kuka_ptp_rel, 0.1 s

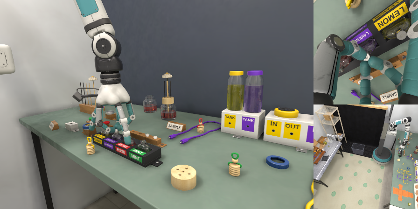R joints 46 40 123 2 18 -48, 355 -288 56, 0 0 -100, 100 1 0, 7, tips 0 -12 133, 94 -30 143, 8 9 132, -7 8 132, -93 -30 143. Torso joints 764. Base. Camera 50 -743 249, 72 66 -21, 66 -75 -5

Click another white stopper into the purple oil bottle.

GRIP(0.0)
